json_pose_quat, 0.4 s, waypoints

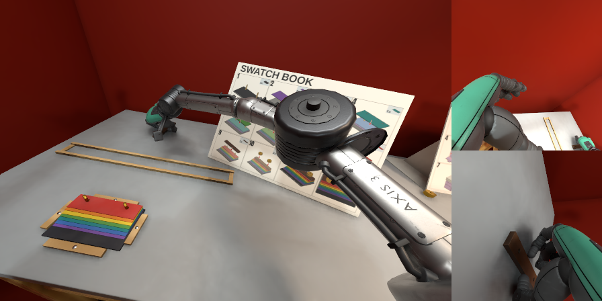R 824 -15 2, 52 -32 -79, 52 86 -1, 15, tips 17 25 107, 17 68 108, 6 43 75, -10 40 66, -22 39 60. L 238 329 386, 80 -49 -36, -48 -87 10, 96, tips 15 12 123, 21 -106 124, 4 -106 125, -13 -107 122, -28 -104 102. Base. Head -20 14. Camera 259 -32 304, 75 -33 -57, -32 -94 13
{"right": {"position": [0.824, -0.015, 0.002], "rotation": [0.308, 0.253, 0.913, -0.090], "gripper": 0.015, "thumb": [0.017, 0.025, 0.107], "index": [0.017, 0.068, 0.108], "middle": [0.006, 0.043, 0.075], "ring": [-0.010, 0.040, 0.066], "little": [-0.022, 0.039, 0.060]}, "left": {"position": [0.238, 0.329, 0.386], "rotation": [0.183, 0.806, -0.179, 0.534], "gripper": 0.096, "thumb": [0.015, 0.012, 0.123], "index": [0.021, -0.106, 0.124], "middle": [0.004, -0.106, 0.125], "ring": [-0.013, -0.107, 0.122], "little": [-0.028, -0.104, 0.102]}, "base": [0.000, 0.000, 0.000], "head": [-0.350, 0.250]}

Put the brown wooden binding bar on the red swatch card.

{"right": {"position": [0.824, -0.014, -0.004], "gripper": 0.007, "thumb": [0.017, 0.030, 0.107], "index": [0.018, 0.061, 0.108], "little": [-0.021, 0.039, 0.060]}, "head": [-0.348, 0.250]}
